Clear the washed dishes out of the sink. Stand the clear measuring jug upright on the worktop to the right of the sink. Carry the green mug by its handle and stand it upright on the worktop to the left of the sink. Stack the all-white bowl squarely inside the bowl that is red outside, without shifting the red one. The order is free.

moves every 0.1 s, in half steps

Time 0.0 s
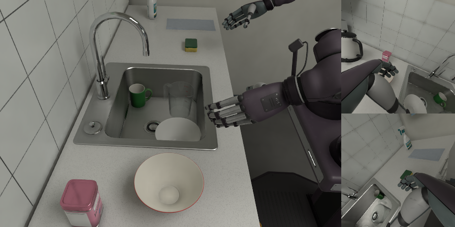C542 R569621533434550444453530583114t515476637i521609641m504609641r487610636l472611618e677543489 L538608386465564569585490553114t515524637i521391641m504391641r487390636l472389618e666541365

R500498498t500501500i500499500m500499500r500499500l500499500
R493490493504496501500t500511502i500488500m500488500r500488500l501490503
R480476485508490501500
R455468466517482504500t500517502i500489500m500488500r500488500l500485501 L502498498
R428472445523474505500t500514500i500488500m500488500r500488500l500488500
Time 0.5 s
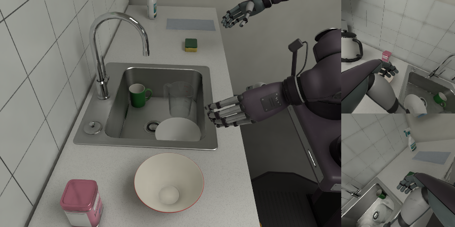C542 R566619531436552443449526582094t515488640i521597641m504597641r487598636l473599621e677543489 L538608386465564569585490553114t515524637i521391641m504391641r487390636l472389618e666540365

R407486428531468506500t500512500i500488500m500488500r500488500l500490499
R394496418535462507500t500510500i500488500m500488500r500488500l500489500
R392502416542456510500t500511500i500488500m500488500r500488500l500488500
R394504416546452510500t500510500i500488500m500488500r500488500l500488500
R398504419550452511500t500508500i500488500m500488500r500488500l500488500
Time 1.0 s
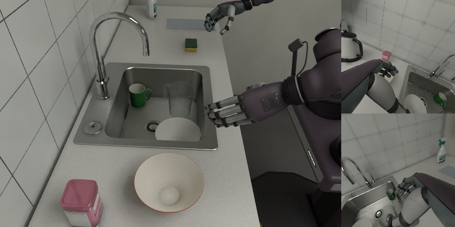C542 R543618512452567443423499564052t515508640i521576641m504576641r487576636l473578621e667544497 L538608386465564569585490553114t515524637i521391641m504391641r487390636l472389618e666541365

R405504422550450511500t500505500i500488500m500488500r500488500l500490500
R413504427552450511500t500505500i500495500m500495500r500495500l500495500
R418502433552452511500t500505500i500495500m500495500r500495500l500497500
R422502434554452509500t500502500i500499500m500499500r500498500
R427504435554452509500t500505499i500493498m500495499
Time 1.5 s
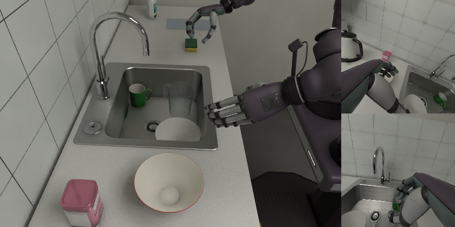C542 R526620499465583456407476529036t515515640i521566641m504567641r488567636l473570621e651545502 L538608386465564569584490553114t515524637i521391641m504391641r487390636l472389618e666540365

R431512439554452509500t500503500i500499500m500499500
R436524442554454509500t500511498i500494498m500497499
R442538445555454507500t501521495i499491497m500495498
R449550451555454507500t500499500i500502500m500501500
R458564455555454505500i500506502
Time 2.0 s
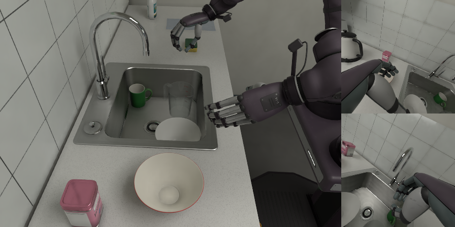C542 R512627488472594482406469483013t516531637i520558638m504562639r488566636l473569621e635548502 L538608386465564569584490553114t515524637i521391641m504391641r487390636l472389618e666540365

R466574460557456504500
R473584465559456504500
R478590469559458502500
R482600474559458502500
R487608478561460500500
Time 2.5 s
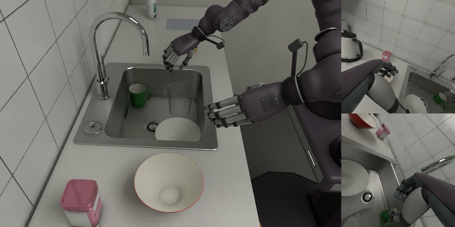C542 R505649482471594518421487440031t515519639i521565640m504565640r488566636l473569621e620551495 L538608386465564569584490553114t515524637i521391641m504391641r487390636l472389618e666541365

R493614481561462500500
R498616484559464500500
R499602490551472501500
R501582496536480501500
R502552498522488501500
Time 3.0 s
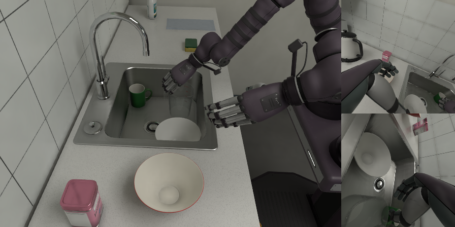C542 R503671481464582544437513424032t515519639i521565640m504565640r488566636l473569621e604556472 L538608386465564569584490553114t515524637i521391641m504391641r487390636l472389618e666541365

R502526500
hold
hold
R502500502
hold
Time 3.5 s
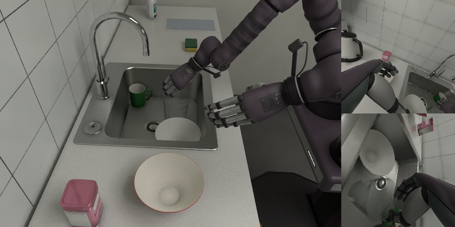C542 R503673481463581546438516423032t515519639i521565640m504565640r488566636l473569621e602558468 L538608386465564569585490553114t515524637i521391641m504391641r487390636l472389618e666541365

hold
R501480496
R498462488
R487448463
R478452440
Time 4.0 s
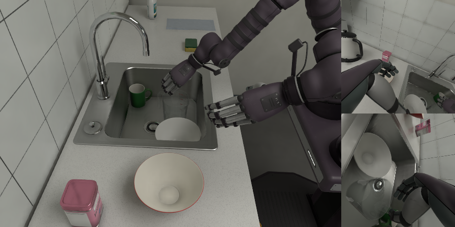C542 R502667478463581546438515423032t515519639i521565640m504565640r488566636l473569621e605556468 L538608386465564569585490553114t515524637i521391641m504391641r487390636l472389618e666541365

R474484431
R479520438
R487544461
R493548481
R499532494
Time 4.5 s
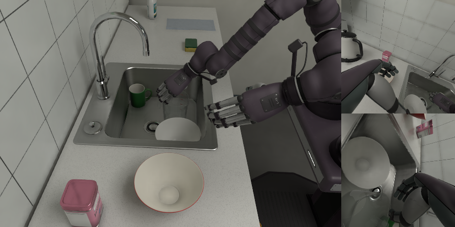C542 R498672468464581546438516423032t515519639i521565640m504565640r488566636l473569621e601560458 L538608386465564569585490553114t515524637i521391641m504391641r487390636l472389618e666541365

R502516500500502500500
hold
hold
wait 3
R504496501
hold
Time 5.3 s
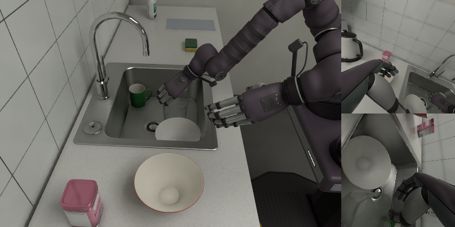C542 R498673468464581546437516424032t515519639i521565640m504565640r488566636l473569621e600561456 L538608386465564569585490553114t515524637i521391641m504391641r487390636l472389618e666541365

hold
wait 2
R502502500
R502508500
R502512500
R502512500
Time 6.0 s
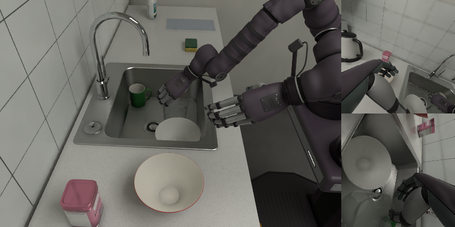C542 R498674468464581546437516424032t515519639i521565640m504565640r488566636l473569621e600562456 L538608386465564569585490553114t515524637i521391641m504391641r487390636l472389618e666541365

R502512500
R502512500
R500512500
R500512500
R502512500
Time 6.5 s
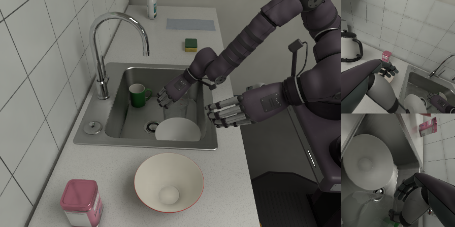C542 R498677468464581546437516424032t515519639i521565640m504565640r488566636l473569621e598563455 L538608386465564569585490553114t515524637i521391641m504391641r487390636l472389618e666541365

R502514500
R502514502
R502514502
R502512502
R502512500
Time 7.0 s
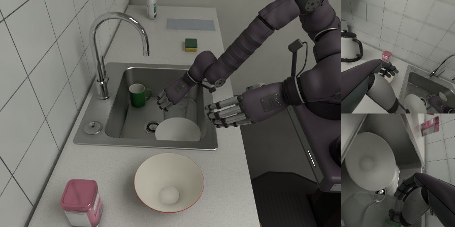C542 R498681468464581546437516424032t515519639i521565640m504565640r488566636l473569621e596565454 L538608386465564569585490553114t515524637i521391641m504391641r487390636l472389618e666541365

R502512500
R502512500
R502512502
R502510502
R500506500
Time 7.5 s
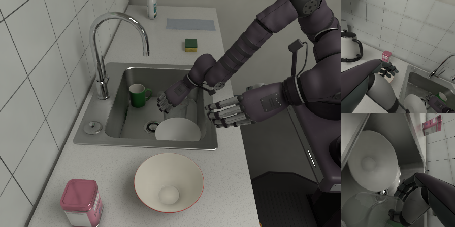C542 R498684468464581546437516424032t515519639i521565640m504565640r488566636l473569621e595567453 L538608386465564569585490553114t515524637i521391641m504391641r487390636l472389618e666541365

hold
R502500500
hold
hold
Rt500505500i500495500m500496500r500495500l500495500
hold
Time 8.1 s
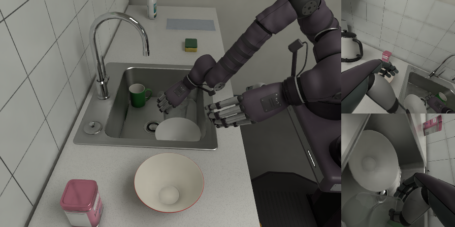C542 R498684467464581546437516424030t515519639i521564641m504565640r488565636l473568621e595567452 L538608386465564569585490553114t515524637i521391641m504391641r487390636l472389618e666541365

Ri500495500m500495500r500495500l500495500
Rt500504500i500495500m500495500r500495500l500495500
Ri500495500m500495500r500495500l500495500
Rt500503500i500499500m500495500r500495500l500495500
Rt500503500i500502500m500495500r500495500l500495500
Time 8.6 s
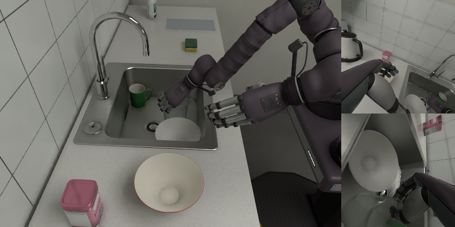C542 R498684467464581546437516424016t515526639i521557641m504557640r488557636l473559621e595567452 L538608386465564569585490553114t515524637i521391641m504391641r487390636l472389618e666541365

Rt500504500i500502500m500495500r500495500l500495500
Rm500501500r500495500l500495500
Rt500504500m500502500r500495500l500495500
Rt499504500r500495500l500495500
Rt499504500r500496500l500496500
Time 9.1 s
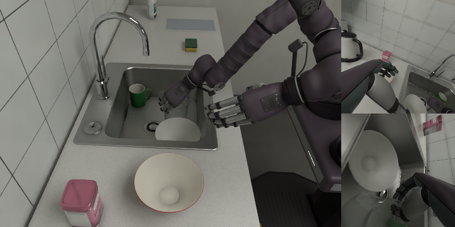C542 R498684467464581546437516424011t515531639i521559641m504556641r487549636l473552621e595567452 L538608386465564569585490553114t515524637i521391641m504391641r487390636l472389618e666541365

Rt500504500r500499500l500497500
Rt500504500
Rt500504500
Rt500502500i500499500r500504499l500502500
Rt501509497i500494498m500497499l500505500
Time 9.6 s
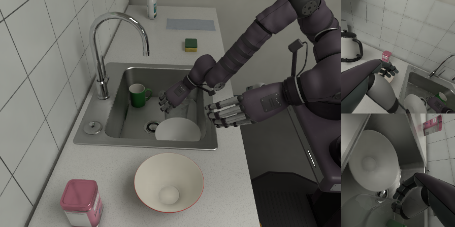C542 R498684468464581546437516424005t515537639i521559641m504556641r487550636l473550621e595567452 L538608386465564569585490553114t515524637i521391641m504391641r487390636l472389618e666541365

Rt502517493i499489496m500494498l500505500
Rt503522491i499487495m500493497r501498499
Rt502518492
Rt502518492i499489496m500493497l500499500
Rr500499500
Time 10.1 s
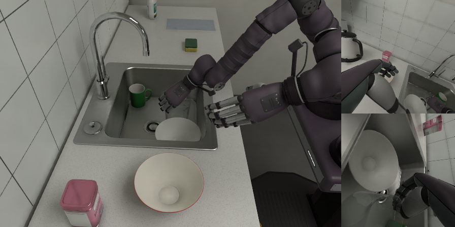C542 R498684467464581546437516424000t516542637i520555640m504553640r488549635l473553621e595567452 L538608386465564569585490553114t515524637i521391641m504391641r487390636l472389618e666541365

Rr500499500
Ri500488495
R502492500
R502480500
R500460500
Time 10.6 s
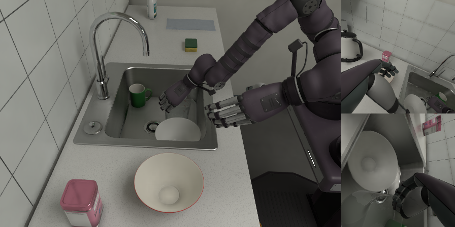C542 R498683467464581546437516424000t517542637i522555640m504552639r488549635l473553621e595567453 L538608386465564569585490553114t515524637i521391641m504391641r487390636l472389618e666541365

R500438502
R503414504
R505392509500498500500
R508374515500496500500
R509366525500494500500t499518493i498487495r500499500
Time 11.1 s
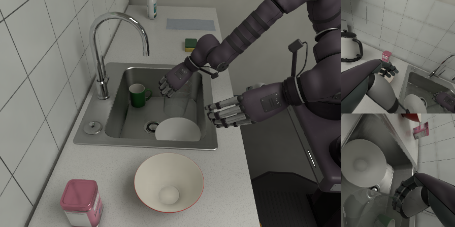C542 R499662469463581545439515423000t517542637i522555640m504551639r488549635l473553621e604557461 L538608386465564569585490553114t515524637i521391641m504391641r487390636l472389618e666541365

R513364537500494500500
R519370552502492500500
R524380569500492500500
R530398589500490500500t500519492i499485494m501496498r500499500l500499500
R535418608500490500500
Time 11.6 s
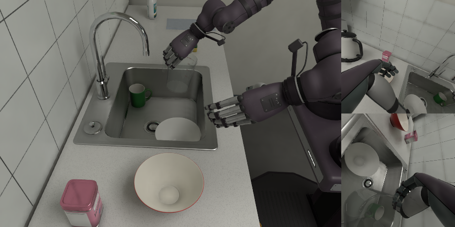C542 R503637483460581543444515419000t516542638i520556640m504551639r488547635l473552621e620548483 L538608386465564569585490552114t515524637i521391641m504391641r487390636l472389618e666541365

R535440622500490500500
R526456630500490500500
R508464632500490498500
R488468633500488498500
R467470630500488500500
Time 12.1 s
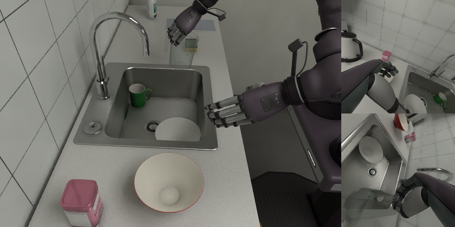C542 R505628511457581540450515415000t516542638i521556640m504551639r488547635l473552621e626550500 L538608386465564569585490553114t515524637i521391641m504391641r487390636l472389618e666541365

R451472626502488500500
R436474620502490500500t499518492m500496499r500499500
R427478615502492500500
R421488614500492500500
R422502610500492502500r500501500
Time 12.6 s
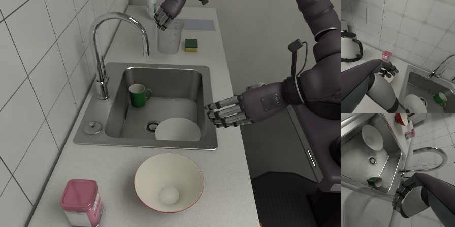C542 R489624536455582536457516411000t516542638i520555640m504551640r488546635l473552621e610562508 L538608386465564569584490553114t515524637i521391641m504391641r487390636l472389618e666541365

R429528601500494502500
R443548583502494502500
R463560556502496502500
R482558531
R493546511
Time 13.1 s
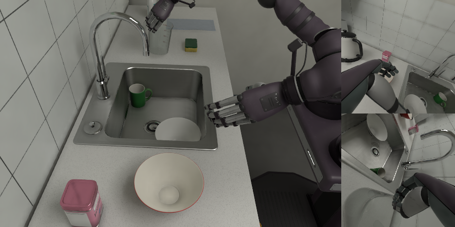C542 R479636551453581535461516409000t516542638i520555640m504551640r488547635l473552621e594583514 L538608386465564569584490553114t515524637i521391641m504391641r487390636l472389618e666541365

R500536502
R502528500
R504524499
R502514498
Rt498518492m500495497r500499500
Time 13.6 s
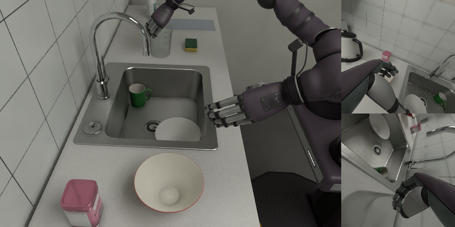C542 R479642551453581535460516410000t516542638i521555640m504552640r488547635l473552621e594584515 L538608386465564569585490553114t515524637i521391641m504391641r487390636l472389618e666541365

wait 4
R504496497
hold
hold
R502496498
hold
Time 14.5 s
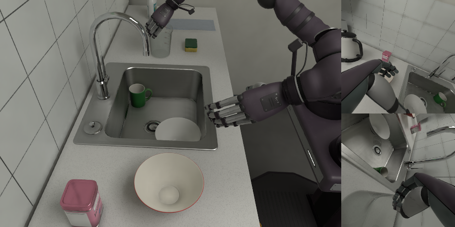C542 R479641551453581535460516410000t515542638i520555640m504552640r488547635l473552621e594584515 L538608386465564569585490553114t515524637i521391641m504391641r487390636l472389618e666541365

hold
R502498498t499512495i500491496m501497498
Rt500503499i500498499m500499500r500500499
Rt500498500i500501500m500501500r500502500l500502500
Rt500496500i499504500m500503500r500504500l500504500
Rt499496500i500504500m500505500r500505500l500505500
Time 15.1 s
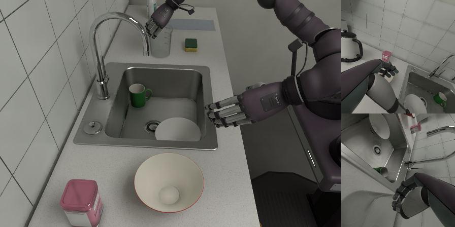C542 R479642551453581535460516410001t516540638i521557640m504553640r488549635l473554621e594584515 L538608386465564569585490553114t515524637i521391641m504391641r487390636l472389618e666541365

Rr500504500l500504500
Rt500493501i500501500m500501500r500505501l500505500
Rt500492501i500497500r500504501l500503500
Rt500492501i500496500r500504501
hold
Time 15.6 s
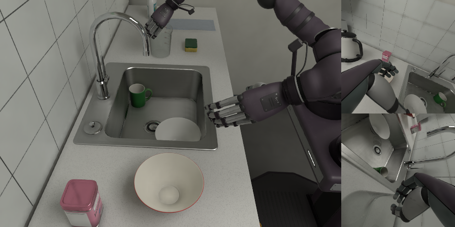C542 R479642551453581535460516410011t515531639i521558640m504556640r488556636l473560621e594584515 L538608386465564569585490553114t515524637i521391641m504391641r487390636l472389618e666541365

hold
Rt500499500i500499500
R504492497t500491500i500508500m500509500r499508500l500508500
R504472497t500490500i500511500r499509500l500509500
R502450498i500509500
R502432498i500503500r500503500
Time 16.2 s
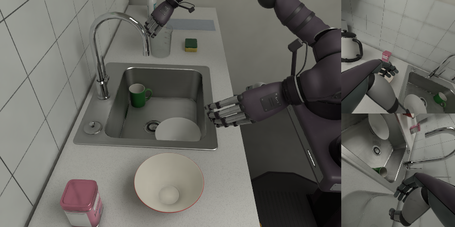C542 R479639550453581535460516410029t515520639i521565640m504564640r487565636l473567621e594583515 L538608386465564569585490553114t515524637i521391641m504391641r487390636l472389618e666541365

R505432491498498502500
R513450466497494505500
R526478438497490508500
R534512412495486511500
R541538400494484513500e565434501
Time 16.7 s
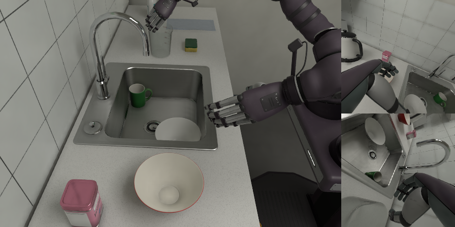C542 R482630542448579531464513407032t515519639i521566640m504565640r487566636l473569621e600574514 L538608386465564569585490553114t515524637i521391641m504391641r487390636l472389618e666541365

R542556395489482512500e553454505
R542564395485480510500e540472511
R543566399483478506500
R541566400480476503500
R539566400477474497500
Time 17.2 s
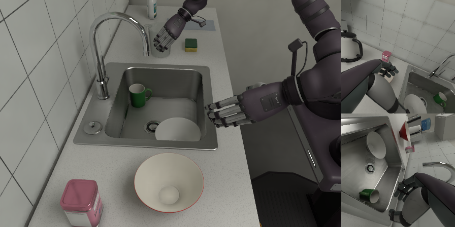C542 R490643518439578515478501402032t515519639i521566640m504565640r487566636l473569621e609568516 L538608386465564569585490553114t515524637i521391641m504391641r487390636l472389618e666540365

R535564400473472492500
R535564400472470486500
R533564403469470480500
R533564403470470474500
R531564403470470470500
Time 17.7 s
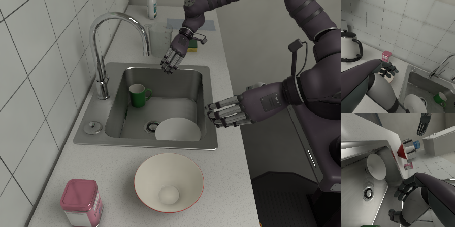C542 R498658496448584485498481402032t515519639i521566640m504565640r487566636l473569621e604576520 L538608386465564569585490553114t515524637i521391641m504391641r487390636l472389618e666540365

R529566401473472465500
R527568403475474463500
R525572406476474461500
R524578410479476463500
R521584418483478464500
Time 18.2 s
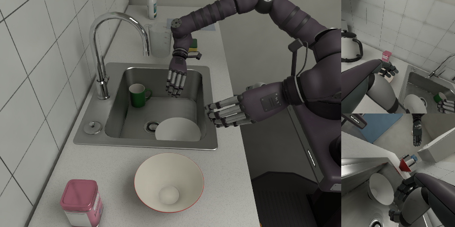C542 R505674473478589460510462408032t515519639i521566640m504565640r487566636l473569621e590592517 L538608386465564569584490553114t515524637i521391641m504391641r487390636l472389618e666540365

R519582431485482468500
R513572450491486477500
R508556469494492485500
R504532485
hold
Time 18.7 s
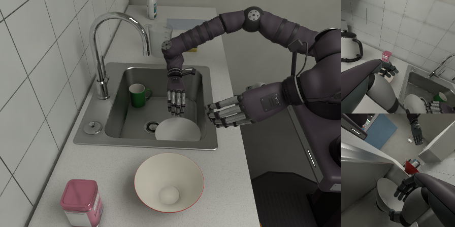C542 R508689463497588453511453412032t515519639i521566640m504565640r487566636l473569621e581607512 L538608386465564569584490553114t515524637i521391641m504391641r487390636l472389618e666540365

hold
hold
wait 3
R500498502
hold
hold
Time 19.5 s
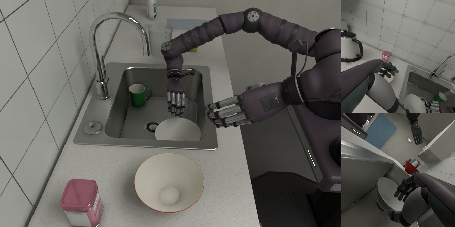C542 R508689463497588453511453412032t515519639i521566640m504565640r487566636l473569621e581607512 L538608386465564569585490553114t515524637i521391641m504391641r487390636l472389618e666540365

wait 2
R504502497
R503506495
R503510494
R501510494
R501512494
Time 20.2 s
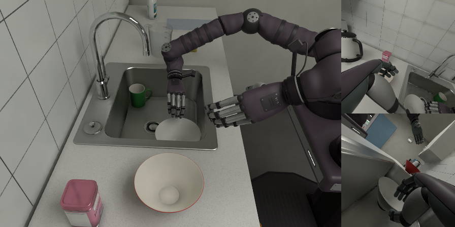C542 R508691462497588452511453412032t515519639i521566640m504565640r487566636l473569621e580608512 L538608386465564569585490553114t515524637i521391641m504391641r487390636l472389618e666540365

R501512494
R503512494
R503510494
R503510494
R503510494
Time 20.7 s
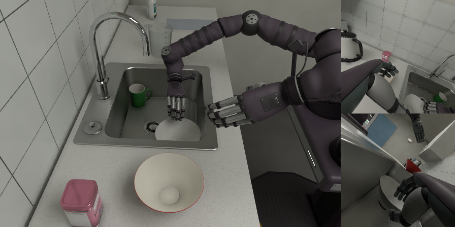C542 R508694461497588453511453412032t515519639i521566640m504565640r487566636l473569621e580610511 L538608386465564569585490553114t515524637i521391641m504391641r487390636l472389618e666540365

R503512494
R503512494
R503512494
R501510494
R501510494
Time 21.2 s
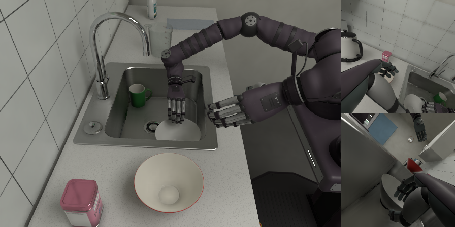C542 R508697460497588452511453412032t515519639i521566640m504565640r487566636l473569621e579612511 L538608386465564569585490553114t515524637i521391641m504391641r487390636l472389618e666540365

R501510494
R503510494
R503508495
hold
hold
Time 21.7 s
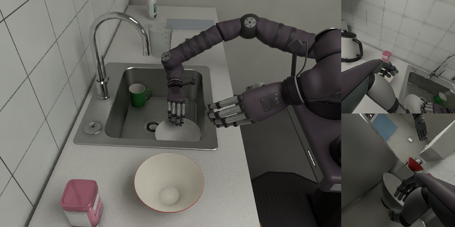C542 R508699459497588453511453412032t515519639i521566640m504565640r487566636l473569621e579613510 L538608386465564569585490553114t515524637i521391641m504391641r487390636l472389618e666540365

hold
Rt500504500i500498500m500497500r500496500l500496500
R502498498t500505500i500496500m500496500r500495500l500495500
Rt500505500m500496500r500495500l500495500
Rt500504500i500496500m500496500r500494500l500495500
Rt500503500i500496500m500496500r500495500l500495500
